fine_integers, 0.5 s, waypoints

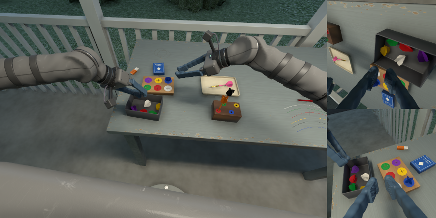R 573 14 191, 14 80 -59, 99 -15 3, 14. L 474 163 144, 35 -48 -80, 8 87 -49, 14. Camera 91 11 615, 56 9 -83, 15 -99 0
57250,1382,19132,-17967,-15634,-9494,1400,47370,16296,14396,-135,26804,-7211,1400

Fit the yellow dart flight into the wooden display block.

57246,1401,19136,-17974,-15635,-9494,1500,46404,16426,14024,-327,27115,-7174,900
